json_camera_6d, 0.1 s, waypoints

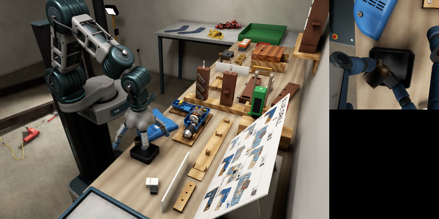R -85 112 832, 0 76 65, 30 62 -72, 46, tips 0 -31 157, 98 0 156, 0 34 157, -98 0 156. Base. Camera 624, -3 -83 -55
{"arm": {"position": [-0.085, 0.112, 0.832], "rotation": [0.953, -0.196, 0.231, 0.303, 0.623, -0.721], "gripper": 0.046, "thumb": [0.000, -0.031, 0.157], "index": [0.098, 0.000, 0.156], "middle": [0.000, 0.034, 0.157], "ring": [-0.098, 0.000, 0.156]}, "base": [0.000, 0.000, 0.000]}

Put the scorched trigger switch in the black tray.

{"arm": {"position": [-0.075, 0.126, 0.842], "rotation": [0.954, -0.193, 0.230, 0.300, 0.624, -0.721], "gripper": 0.032, "thumb": [0.000, -0.014, 0.149], "index": [0.097, 0.000, 0.156], "middle": [0.000, 0.006, 0.145], "ring": [-0.098, 0.000, 0.156]}, "base": [0.000, 0.000, 0.000]}
